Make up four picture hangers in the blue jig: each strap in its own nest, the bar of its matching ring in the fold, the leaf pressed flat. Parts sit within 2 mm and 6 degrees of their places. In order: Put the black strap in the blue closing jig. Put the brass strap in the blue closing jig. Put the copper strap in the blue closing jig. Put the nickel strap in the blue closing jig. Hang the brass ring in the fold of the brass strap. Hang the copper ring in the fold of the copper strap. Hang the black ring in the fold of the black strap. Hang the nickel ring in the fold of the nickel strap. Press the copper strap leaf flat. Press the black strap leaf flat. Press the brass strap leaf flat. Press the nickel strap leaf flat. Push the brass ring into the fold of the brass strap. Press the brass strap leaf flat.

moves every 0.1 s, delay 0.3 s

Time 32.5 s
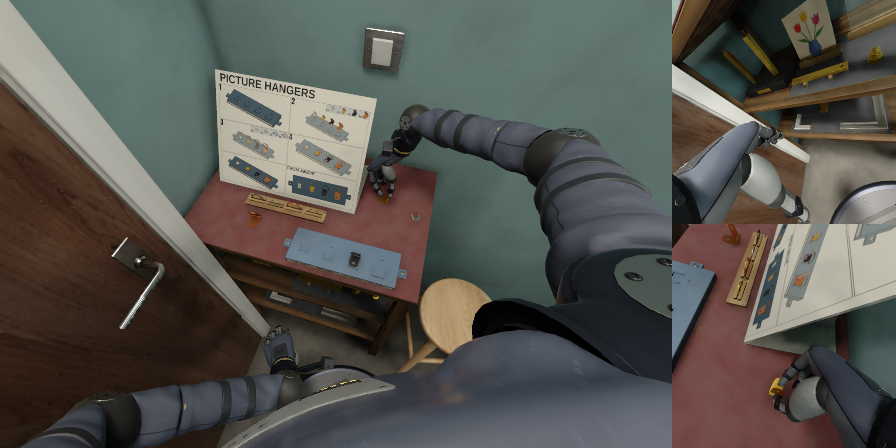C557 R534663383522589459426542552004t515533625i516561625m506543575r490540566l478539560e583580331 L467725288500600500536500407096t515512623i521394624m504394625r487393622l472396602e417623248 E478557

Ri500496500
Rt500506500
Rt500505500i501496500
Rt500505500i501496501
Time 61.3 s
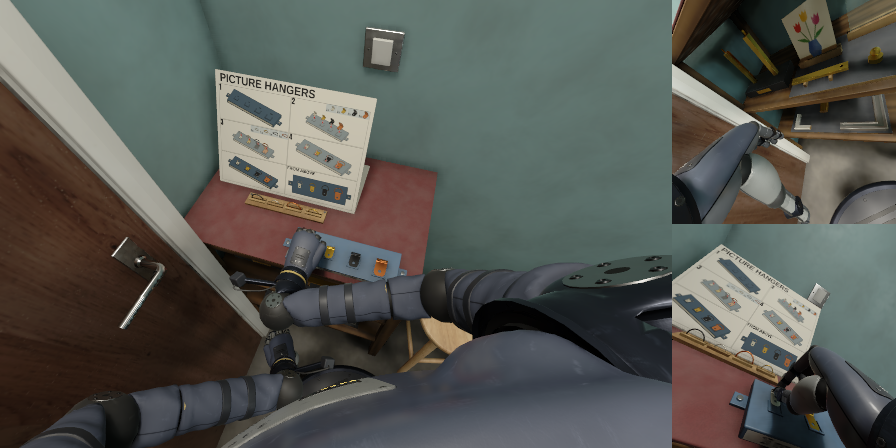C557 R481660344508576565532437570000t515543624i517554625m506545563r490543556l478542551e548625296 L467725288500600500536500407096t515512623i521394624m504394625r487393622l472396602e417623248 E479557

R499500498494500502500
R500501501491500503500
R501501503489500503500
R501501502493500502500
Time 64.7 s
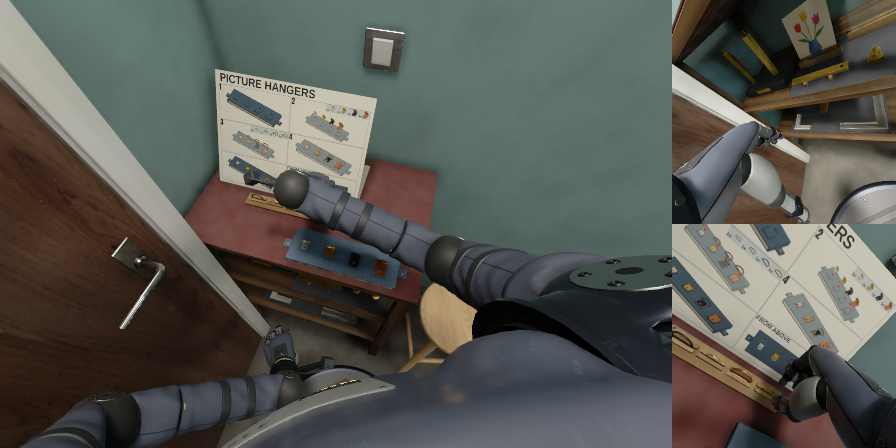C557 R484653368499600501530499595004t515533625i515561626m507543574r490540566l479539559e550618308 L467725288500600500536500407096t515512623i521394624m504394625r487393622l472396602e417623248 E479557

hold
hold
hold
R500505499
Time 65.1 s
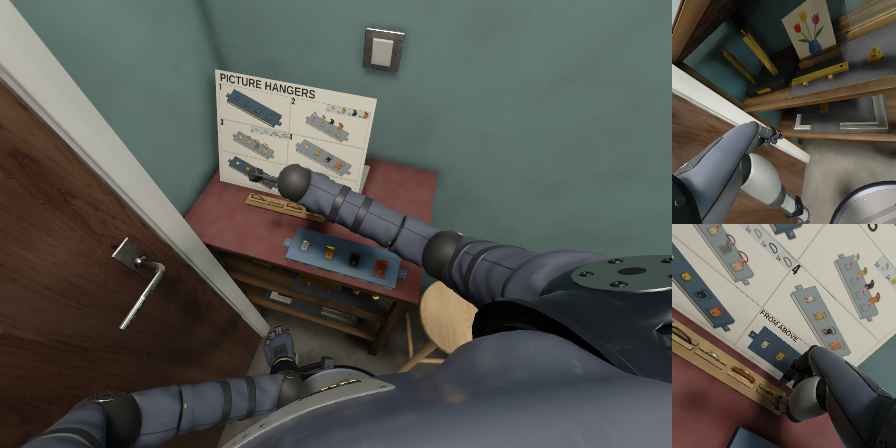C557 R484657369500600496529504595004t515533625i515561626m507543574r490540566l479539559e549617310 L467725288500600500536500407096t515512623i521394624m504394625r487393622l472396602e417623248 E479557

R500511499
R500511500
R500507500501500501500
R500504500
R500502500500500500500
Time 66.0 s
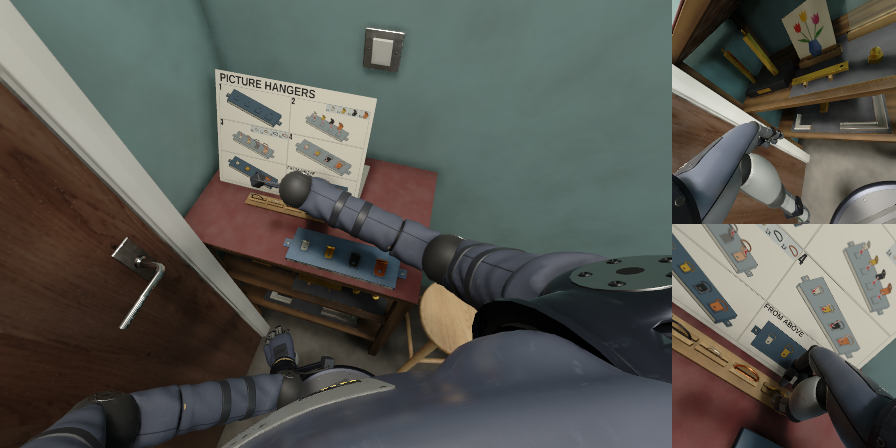C557 R484661369499600497530503595004t515533625i515561626m507543574r490540566l479539559e549618309 L467725288500600500536500407096t515512623i521394624m504394625r487393622l472396602e417623248 E479557

Rt500505500i501494500
Rt500505500
hold
Rt500503498i500496498m500501499r500501499l500500499
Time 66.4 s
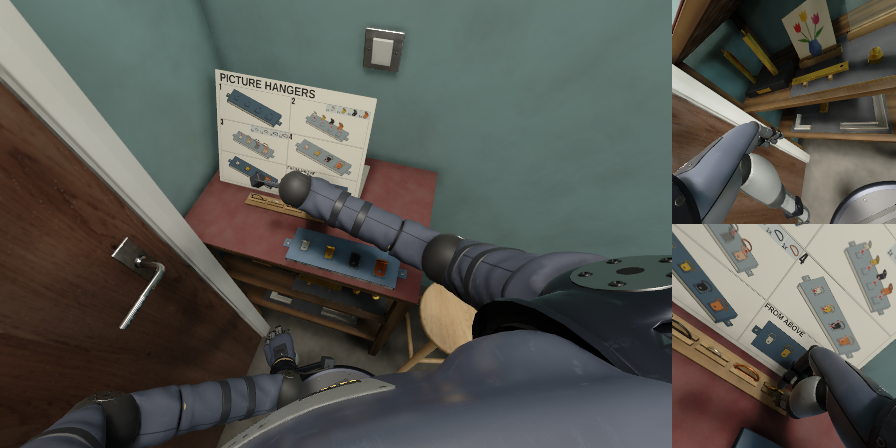C557 R484661369499600497530503595000t515537625i516556626m507543574r490540566l479539559e549618309 L467725288500600500536500407096t515512623i521394624m504394625r487393622l472396602e417623248 E479557

Rt500502498m500501498r500501498l500500498
Rr500500497
Rm500500498r500500498
hold
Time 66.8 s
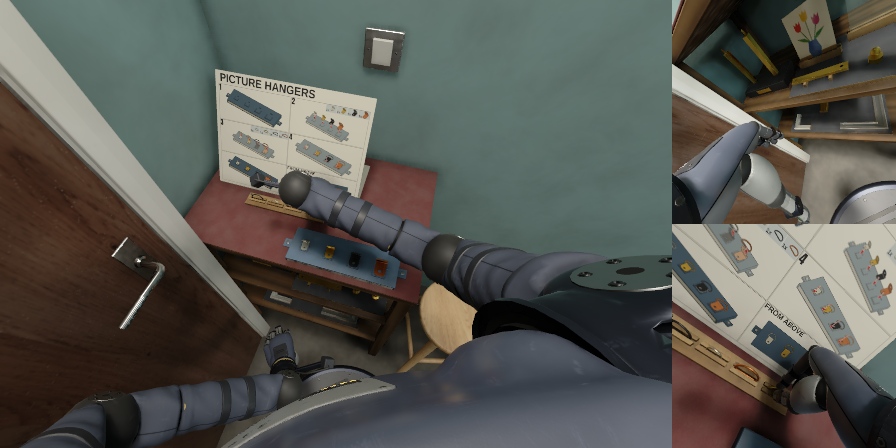C557 R484661369499600497530503595000t515539625i517553626m507543573r490540566l479539559e549618309 L467725288500600500536500407096t515512623i521394624m504394625r487393622l472396602e417623248 E479557

R500499499
R500496500
R501494500
R500492500
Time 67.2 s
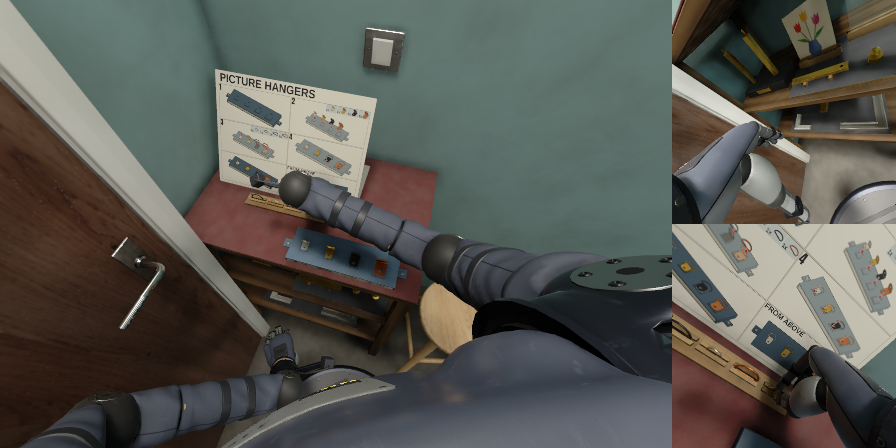C557 R484661369499600497530503595000t515539624i516553625m507544571r490540563l479539557e549618309 L467725288500600500536500407096t515512623i521394624m504394625r487393622l472396602e417623248 E479557

R500492499499500500500
R501489498494500502500
R503488495489501503500
R506488491485501503500
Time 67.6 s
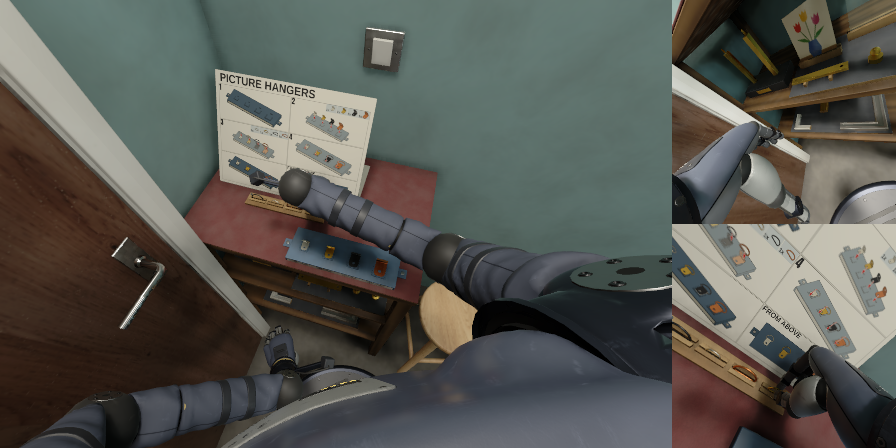C557 R484659369499600497530503595000t515539624i517552625m507544571r490540563l479539557e549618309 L467725288500600500536500407096t515512623i521394624m504394625r487393622l472396602e417623248 E479557

R508488487483501504500
R509488483483501504500
R510491480482501504500
R511493478482501504500
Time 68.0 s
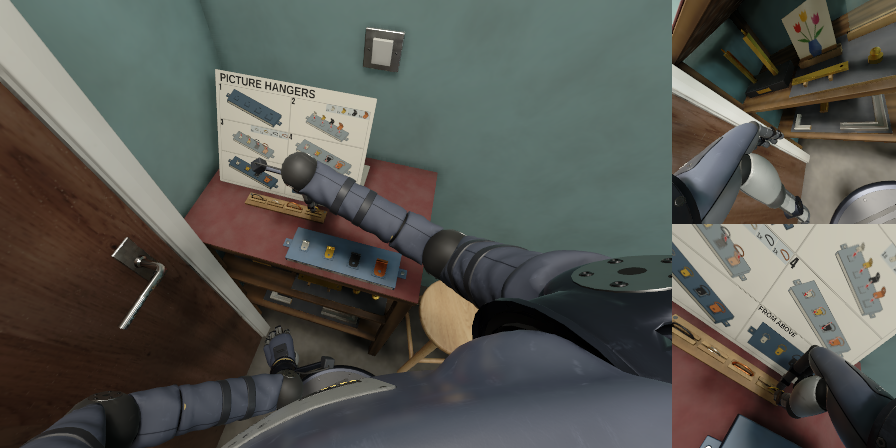C557 R485654366495598482530518594000t515539624i517552625m507544571r490540563l479539557e549617310 L467725288500600500536500407096t515512623i521394624m504394625r487393622l472396602e417623248 E479557

R512495477483501504500
R512496477483501504500e508502496
R511498478482501504500e511500499
R511501480482501504500e512499501
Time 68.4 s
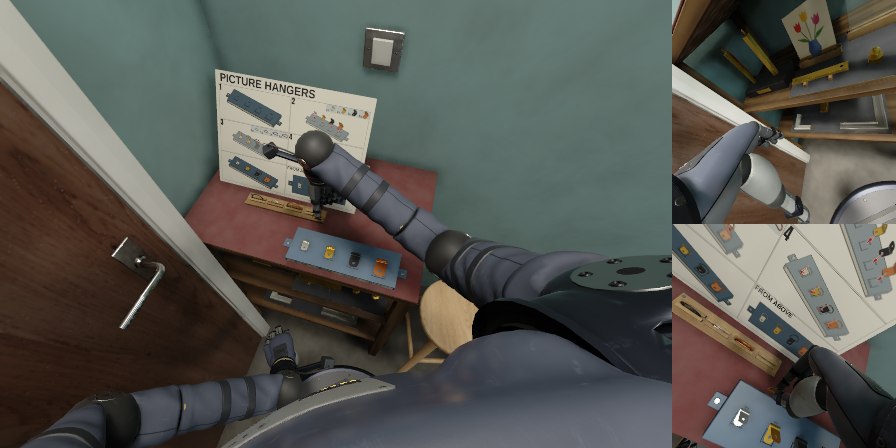C557 R489650357489590458530544585000t515539624i517552625m507544571r490540563l479539557e551617310 L467725288500600500536500407096t515512623i521394624m504394625r487393622l472396602e417623248 E479557

R510504482483501504500e511500500
R508507486483501505500e508500499
R505509489484501505500e506499500
R503512494488501503500e507497503
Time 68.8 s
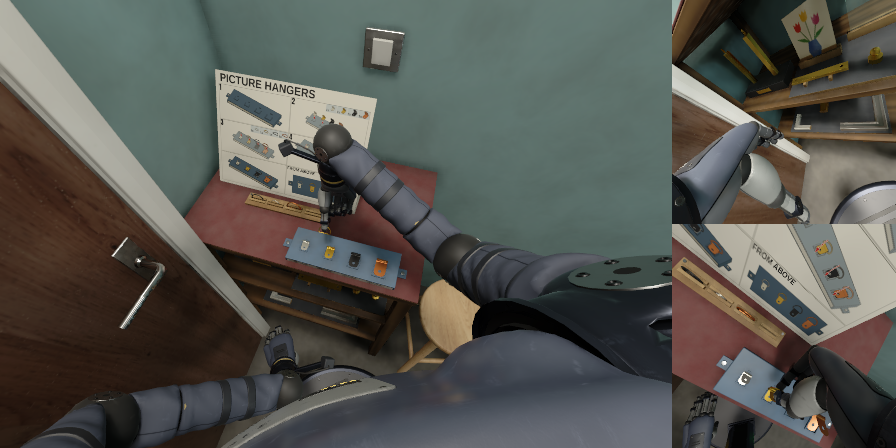C557 R494649346482575437527566570000t515539624i517552625m507544571r490540563l479539557e555618309 L467725288500600500536500407096t515512623i521394624m504394625r487393622l472396602e417623248 E478557

R502513498494501501500e507496504
R501509499e505497503
hold
R500500500500500500500
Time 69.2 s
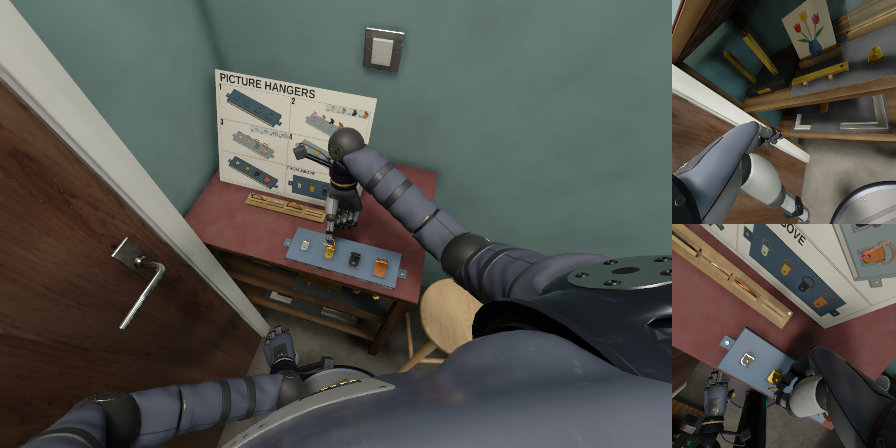C557 R496652341477558422524581554000t515539624i517552625m507544571r490540563l479539557e558617309 L467725288500600500536500407096t515512623i521394624m504394625r487393622l472396602e417623248 E479557

hold
hold
hold
R500504501498500501500
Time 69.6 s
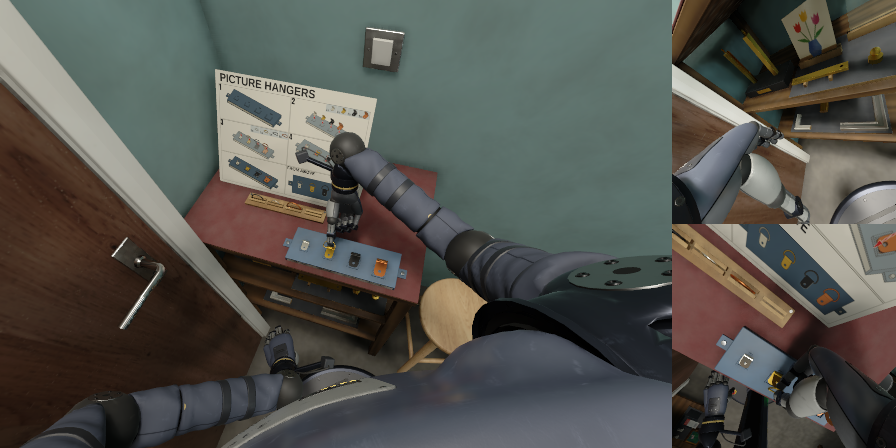C557 R496654340477557421524582552000t515539624i517552625m507544571r490540563l479539557e560616310 L467725288500600500536500407096t515512623i521394624m504394625r487393622l472396602e417623248 E478557

R500508502496499501500e499496505
R500509503e502494507
R501508504500500500500e504495506
R501507504503501499500e505497504
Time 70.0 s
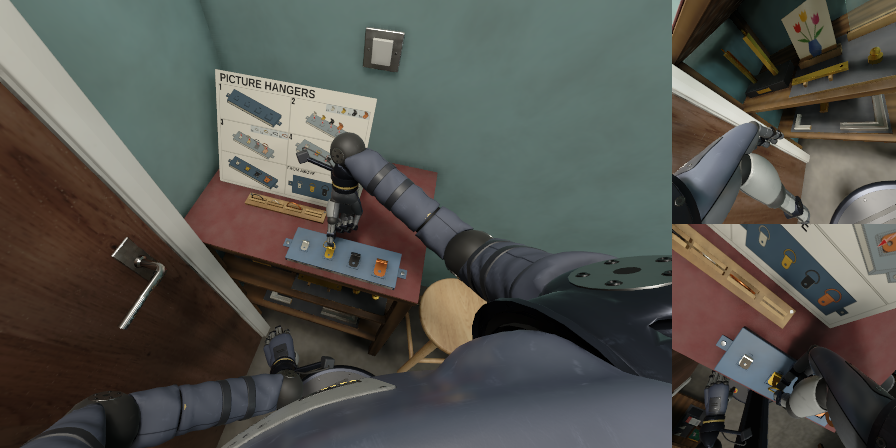C557 R496655341476555420523583550000t515539624i517552625m507544571r490540563l479539557e559616310 L467725288500600500536500407096t515512623i521394624m504394625r487393622l472396602e417623248 E479557

R501507504505500498500e506497503
R501506503507500498500e508496503
R501505503508500498500e508497501
R501503502507500498500e506499500
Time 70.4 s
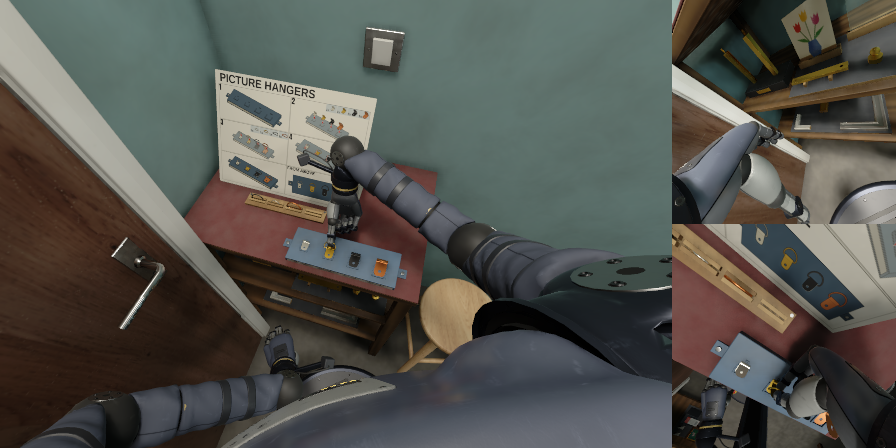C557 R497659342477556420524583551000t515539624i517552625m507544571r490540563l479539557e561614312 L467725288500600500536500407096t515512623i521394624m504394625r487393622l472396602e417623248 E479557

R501502501505500499500
R500501501t501503500i500498500r500500499l500500499
Ri500499500
R500499501t500501500i500499500l501500500
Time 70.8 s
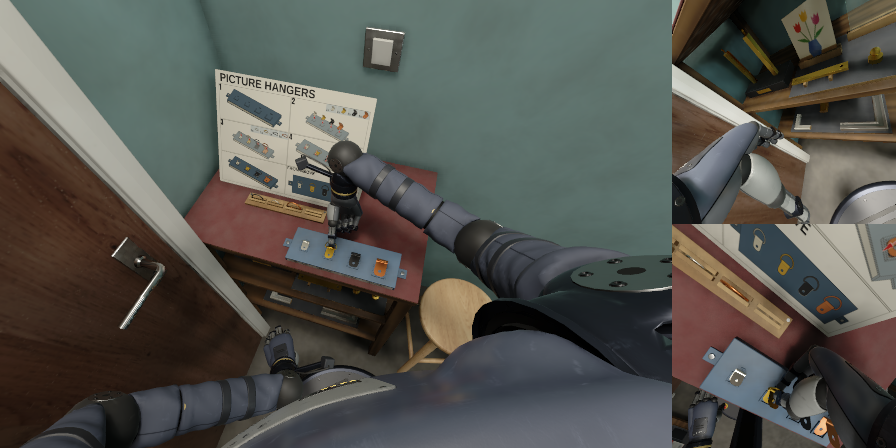C557 R497661344479564426526576559000t515539624i517552625m507544571r490540563l479539557e564613313 L467725288500600500536500407096t515512623i521394624m504394625r487393622l472396602e417623248 E479557

Rt500499499i500500499r500500501l500500501
R501499501t500497499i500501499
R501499502t500496500i500503500
R501497504t500495500i500505500
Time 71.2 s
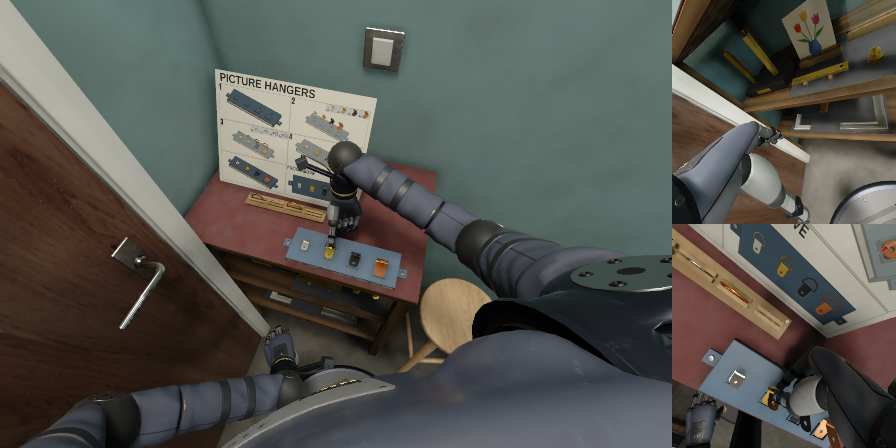C557 R497661344479565427526576560000t515539624i516554626m507544571r490540562l479539557e564613313 L467724288500600500536500407096t515512623i521394624m504394625r487393622l472396602e417623248 E479557

R501497505t500497500i499506500m500500501r500500501l501500501
R501498506m500500502r500500502
R502499506l501500501
R501499504m500500502l500500501
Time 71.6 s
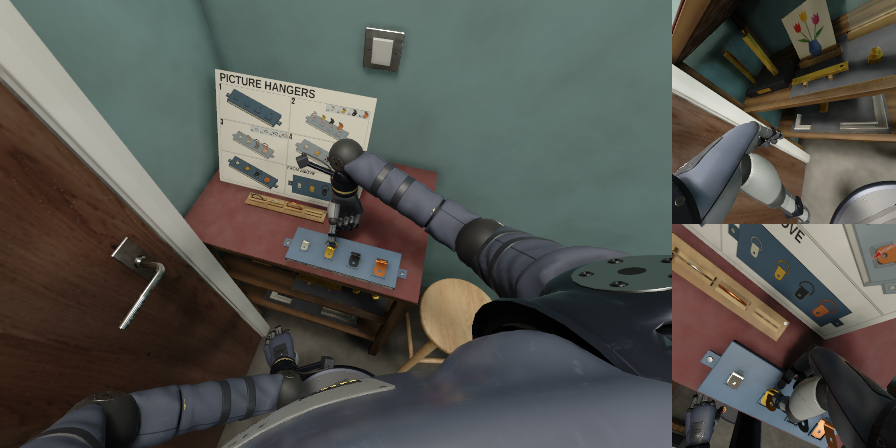C557 R498660345479565427526576560001t515534624i516557625m507544571r490540564l478539558e564613313 L467724288500600500536500407096t515512623i521394624m504394625r487393622l472396602e417623248 E478557

Rt500499501r500500501
R500500500
hold
R500499501501500499500
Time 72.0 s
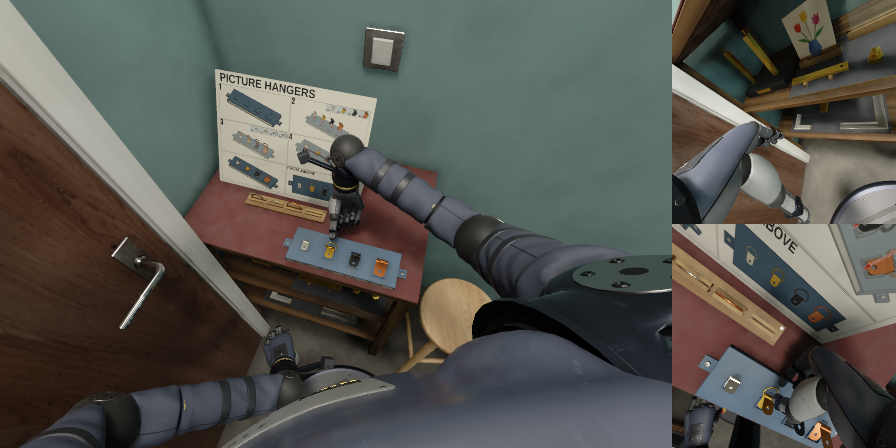C557 R498660347479565427526576560003t515534624i516560625m507544573r490540565l479539559e564612315 L467724288500600500536500407096t515512623i521394624m504394625r487393622l472396602e417623248 E479557

R500493507504500498500m499500501
R497486513508500498500
R491483516512499497500
R484484517516499496500
R477485518518499495500
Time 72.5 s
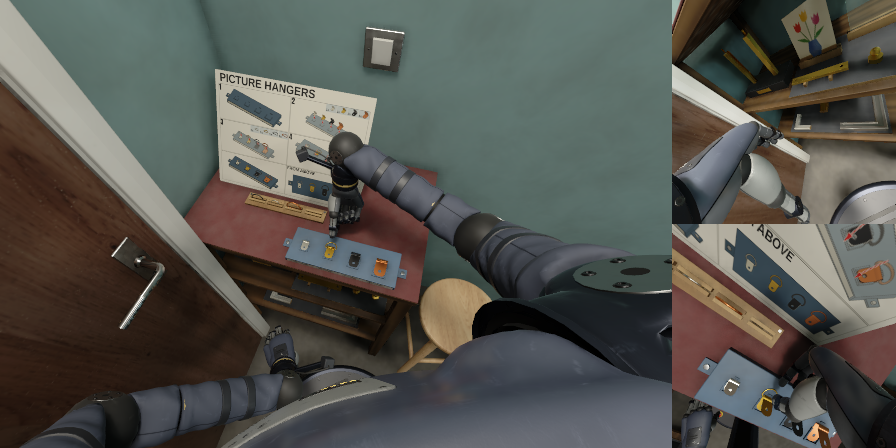C557 R498658350480569430527573563004t515533625i516560625m506544574r490540566l478539559e563611315 L467724288500600500536500407096t515512623i521394624m504394625r487393622l472396602e417623248 E479557

R472486518518499495500
R469488520518498495500
R469491521518498495500
R470494519519499496500
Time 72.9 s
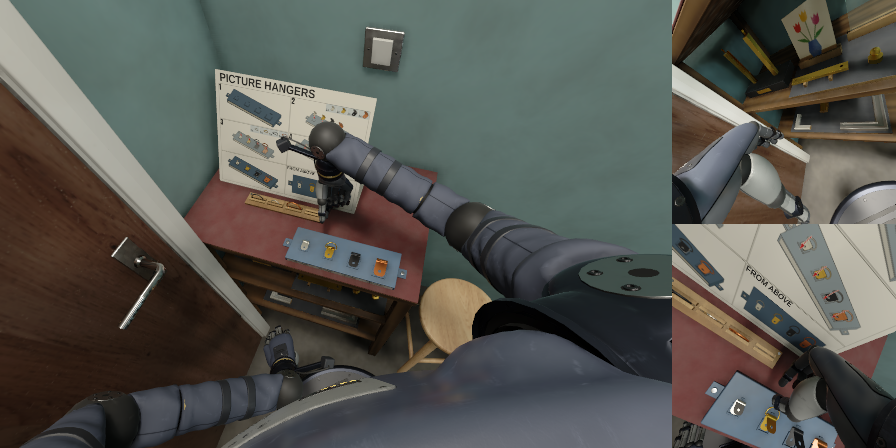C557 R491652358486584448530554579004t515533625i516560625m506544575r490540566l478539559e559608319 L467724288500600500536500407096t515512623i521394624m504394625r487393622l472396602e417623248 E478557

R472498518519499496500
R476502515518499496500
R480506511518499496500
R487512506514499497500
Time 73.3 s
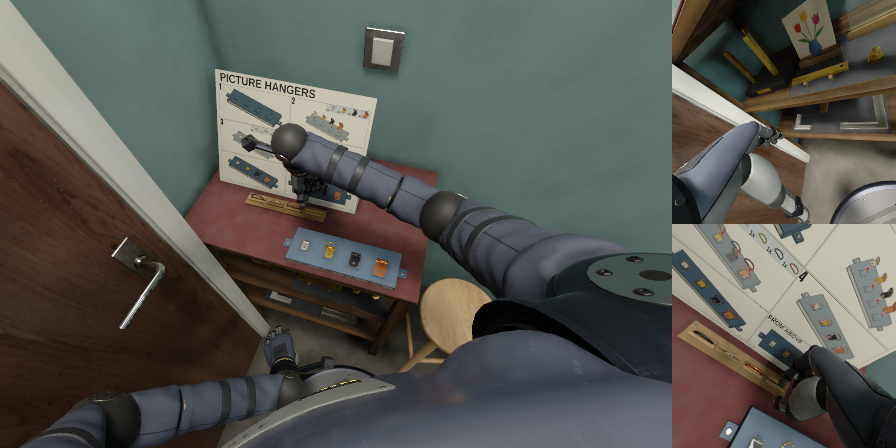C557 R478649368493596472531528591004t515533625i516560625m506544575r490540566l478539559e548605323 L467725288500600500536500407096t515512623i521394624m504394625r487393622l472396602e417623248 E479557

R494515503509499499500
R498511501
R500504500502500500500
hold
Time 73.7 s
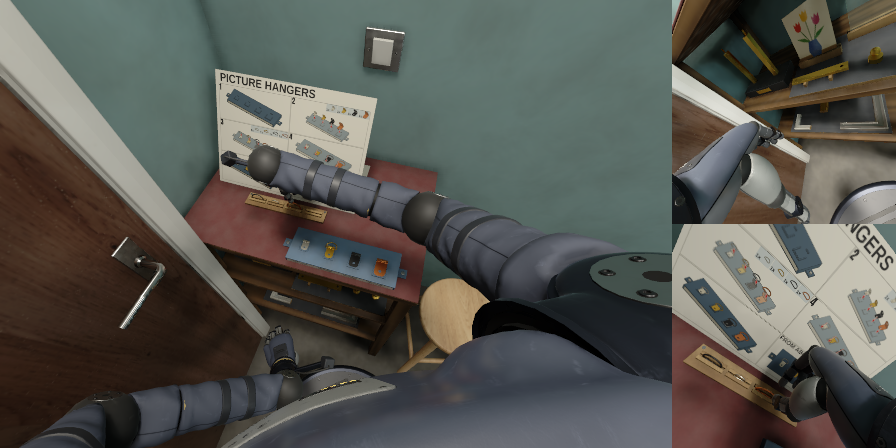C557 R471652373499600494530506595004t515533625i516560625m506544575r490540566l478539559e540605322 L467724288500600500536500407096t515512623i521394624m504394625r487393622l472396602e418623248 E479557

hold
hold
R501507500499500500500
R501513500498500500500e500500500
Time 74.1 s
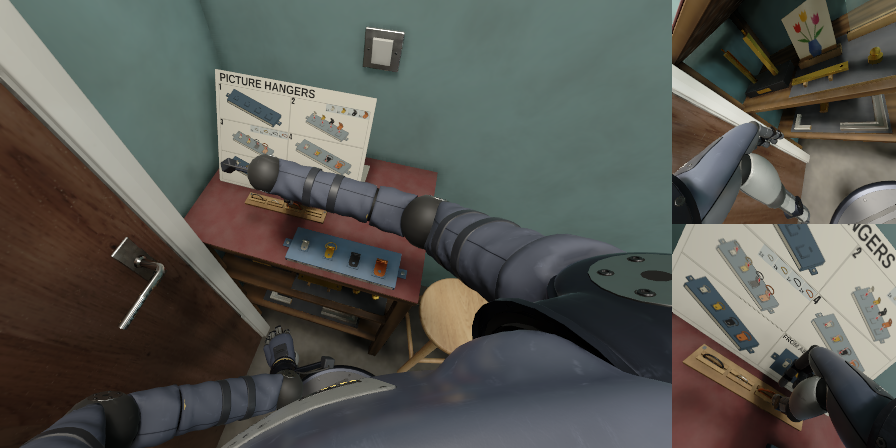C557 R470654373499600498530503595004t515533625i516560625m506544575r490540566l478539559e539606321 L467724288500600500536500407096t515512623i521394624m504394625r487393622l472396602e417623248 E478557

R501513499
R500508500
R500505499
hold
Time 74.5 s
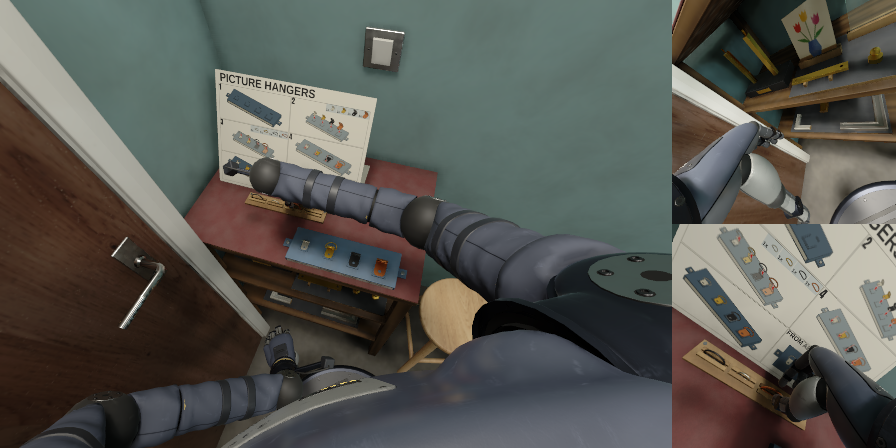C557 R471658373499600496530504595004t515533625i516560625m506544575r490540566l478539559e539606321 L467724288500600500536500407096t515512623i521394624m504394625r487393622l472396602e417623248 E478557

hold
Rt500505500i500497501
Rt500506500i500496501
Rt500506500i501495500
Rt500506499i501492499
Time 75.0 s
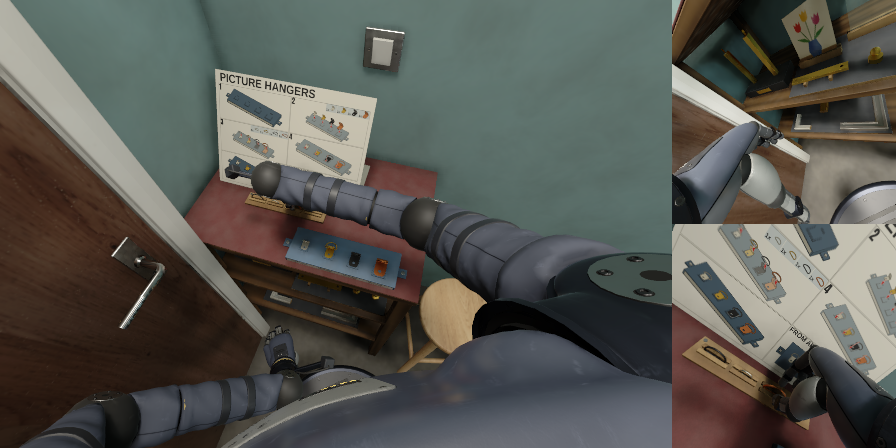C557 R471660373499600496530504595004t515533625i516560625m506544575r490540566l478539559e539607321 L467724288500600500536500407096t515512623i521394624m504394625r487393622l472396602e417623248 E479557

Rt500503499i501495499
Rt500503499i500495499m500500498r500500499l500500499
Rt500503499m500500497r500500498
Ri500497499r500500497l501500498
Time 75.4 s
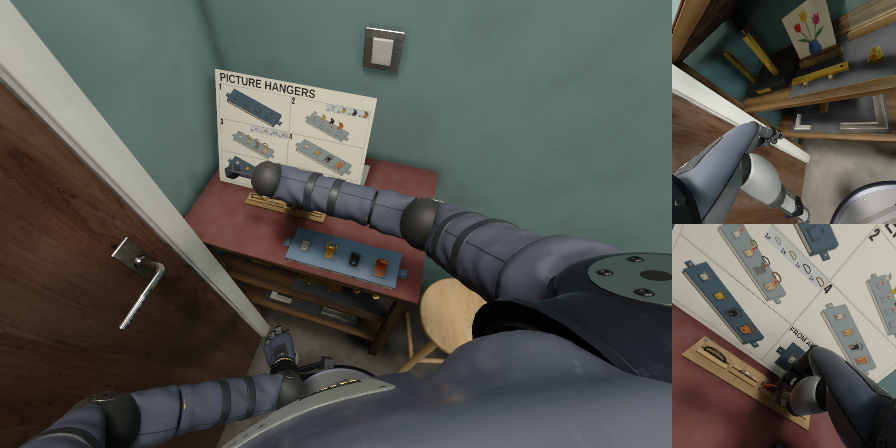C557 R471660373499600496530504595000t515539625i516555626m506544575r490540566l478539559e539607321 L467724288500600500536500407096t515512623i521394624m504394625r487393622l472396602e417623248 E479557

Rm500500498
R500499500
R500497500
R500494500
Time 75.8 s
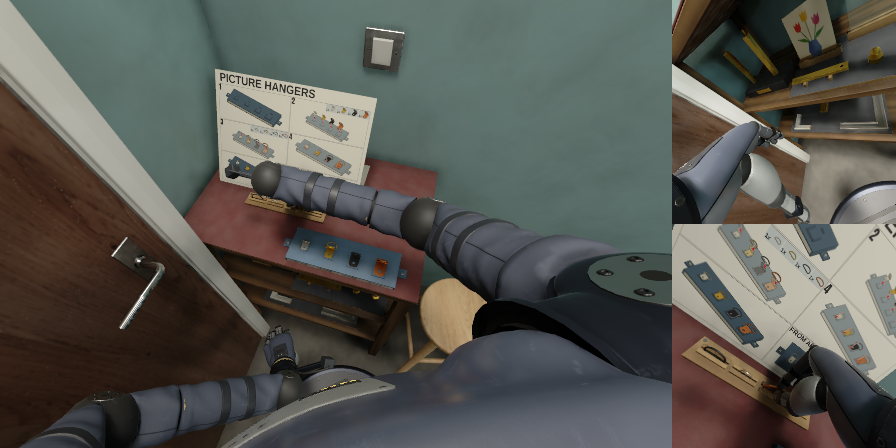C557 R471660373499600496530504595000t515539625i516554626m506544572r490540564l479539558e539607321 L467724288500600500536500407096t515512623i521394624m504394625r487393622l472396602e417623248 E479557

R500491500
R501490499499500501500
R508486495495501501500
R517483490490501502500
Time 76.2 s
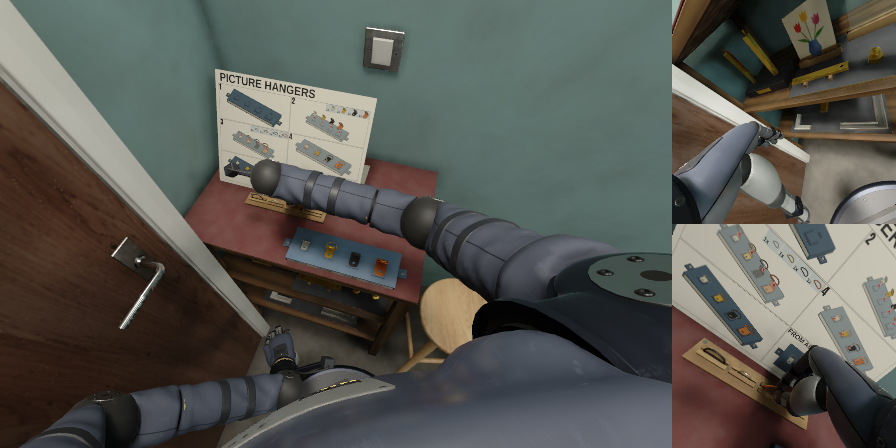C557 R471658373499600496530504595000t515539624i516554626m506544571r490540563l479539557e539606321 L467724288500600500536500407096t515512623i521394624m504394625r487393622l472396602e417623248 E479557

R528481482487501503500
R537483475486502503500
R542485471486501503500e541503495
R543488470487501503500e543502493
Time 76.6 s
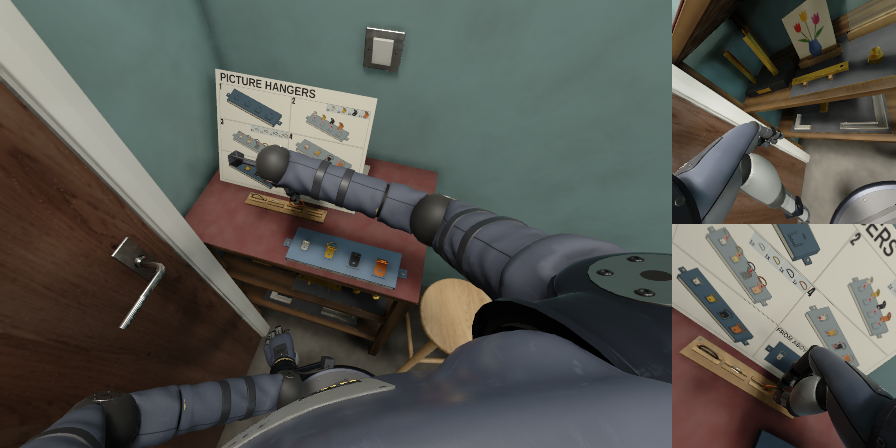C557 R476651369496599486531514594000t515539624i516554626m506544571r490540563l479539557e544606322 L467724288500600500536500407096t515512623i521394624m504394625r487393622l472396602e418623248 E479557

R543490469488501503500
R543492469488501502500
R544494469488501502500e549490491
R544497469488501503500e555478495
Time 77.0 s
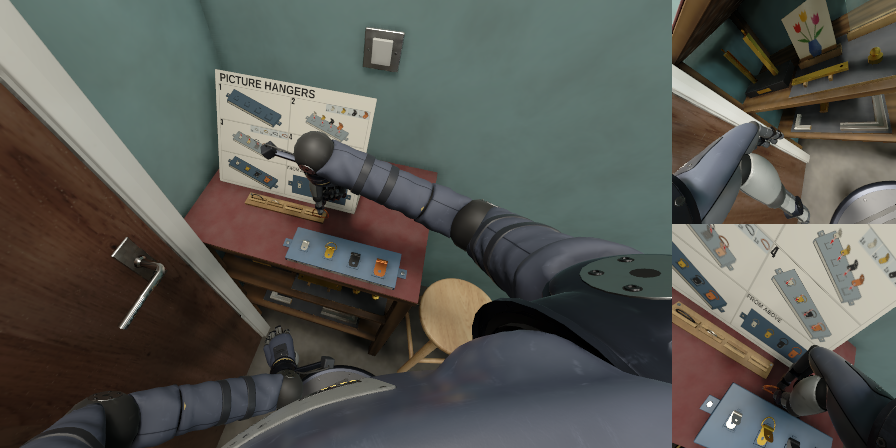C557 R493645356491594468531533589000t515539624i516554626m506544571r490540563l479539557e560607320 L467725288500600500536500407096t515512623i521394624m504394625r487393622l472396602e417623248 E478557

R544499469487501503500e554478489
R544502469486501504500e548484481
R539507473485502504500e541487478
R532512477484502504500
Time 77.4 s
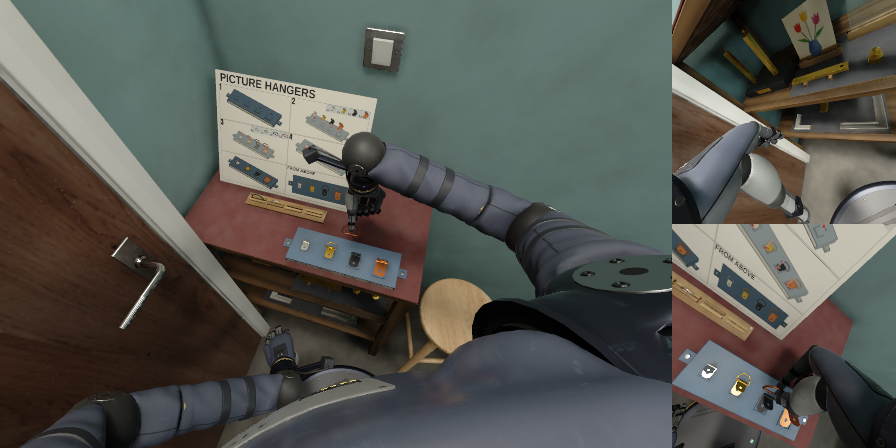C557 R511643342486587453531549582000t515539624i516554626m506544571r490540563l479539557e582604315 L467725288500600500536500407096t515512623i521394624m504394625r487393622l472396602e417623248 E479557

R520515486489501503500
R509516495494500501500
R502510499
hold
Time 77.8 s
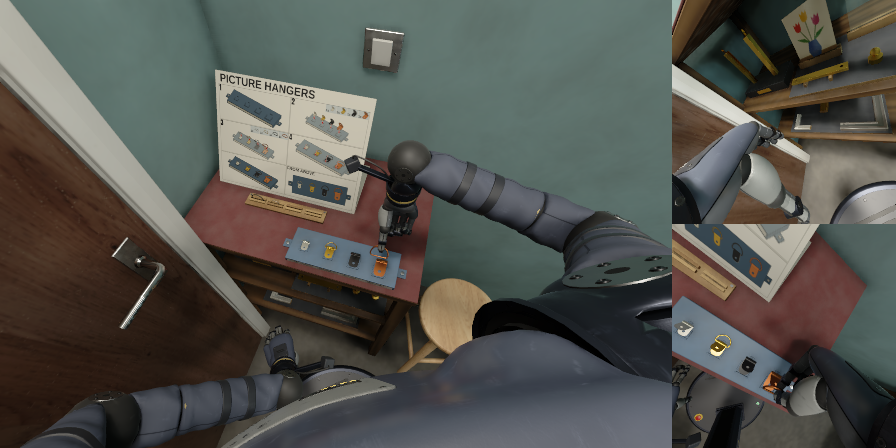C557 R527646331480575436529566569000t515539624i516554626m506544571r490540563l479539557e599598307 L467725288500600500536500407096t515512623i521394624m504394625r487393622l472396602e417623248 E479557

hold
hold
hold
R501505501499501501500
